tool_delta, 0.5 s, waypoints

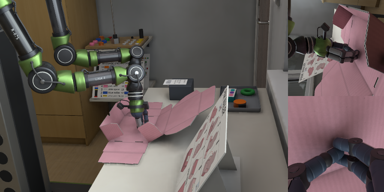R -54 654 1337, 14 93 33, 19 -35 92, 0, tips 0 2 141, 12 5 144, -12 3 145. L -113 553 1515, -18 16 -97, 3 99 16, 126, tips 0 77 145, 12 -74 146, -12 -74 147. Base. Camera 1390, -3 36 93, 100 8 0

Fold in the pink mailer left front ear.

R502495508501500500501t500514491i500485494m500485492 L488490559513510500500t500497501i500500500m500500500 B500500500
